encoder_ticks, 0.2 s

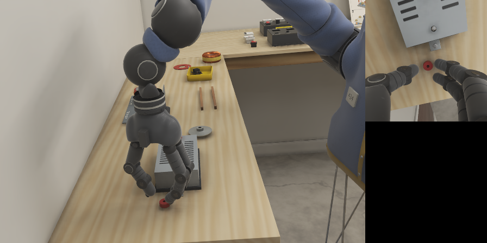R joints 134 -5 -121 88 -55 44 33, 724 213 43, 0 0 -100, -88 48 0, 28, tips 0 -26 177, 15 25 179, -15 25 178. Torso joints 445. Camera 746 914 494, -10 -91 -40, -98 15 -9
3570,1995,667,3053,1417,2551,2423,28,0,-26,177,15,25,179,-15,25,178,445

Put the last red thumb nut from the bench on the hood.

3559,1996,669,3061,1420,2535,2430,28,0,-27,177,15,25,178,-15,25,179,445
